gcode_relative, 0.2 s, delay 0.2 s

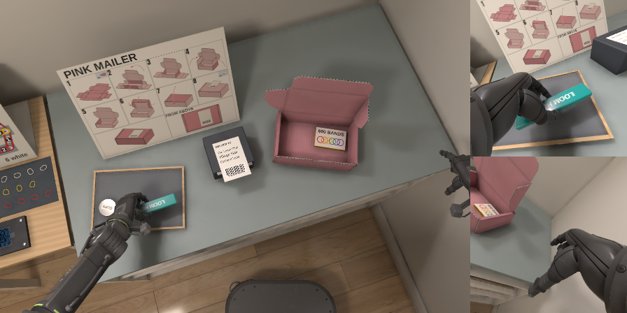R 482 -334 974, 17 1 -99, 98 7 17, 61, tips 13 -11 103, 13 89 104, 5 37 62, -9 33 56, -18 33 50. L 414 419 862, 9 -40 -91, -94 -34 5, 15, tips 13 -21 104, 13 -58 105, 5 -38 53, -8 -34 48, -18 -34 44. Base. Camera 236 188 1888, 30 0 -95, 0 -100 0

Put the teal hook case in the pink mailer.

T2 G91 G1 X0.0 Y0.0 Z0.0 A0.0 B0.0 C0.0 S0.0
T2 M100 (ring) -1.0 -0.9 -0.9
T2 M100 (little) -0.3 -0.9 -0.9
